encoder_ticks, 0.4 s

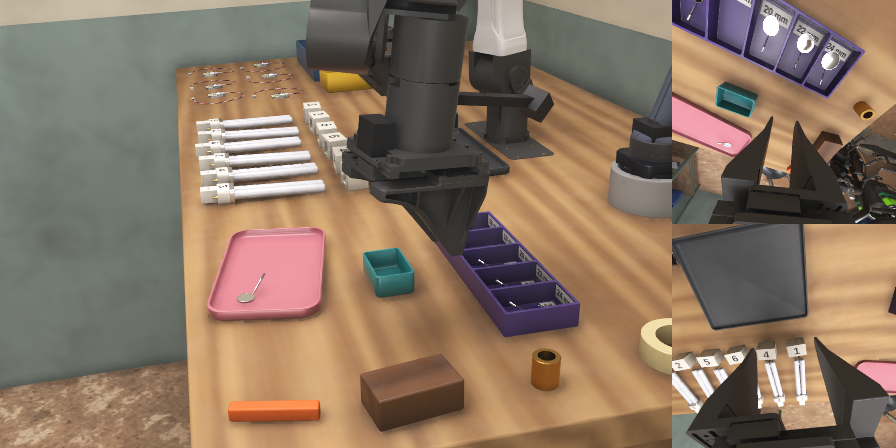R joints 23 2 104 75 89 19, 268 -195 117, -3 0 -100, -6 100 1, 75. L joints 20 6 107 60 92 33, 323 182 80, 12 -2 -99, -21 98 -4, 28. Camera 529 770 368, -16 -90 -40, -98 20 -5
2305,2067,3233,2906,3063,2268,75,2281,2111,3270,2732,3091,2419,28

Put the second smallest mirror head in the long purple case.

2305,2067,3233,2906,3063,2268,75,2278,2349,2968,2809,3069,2583,28
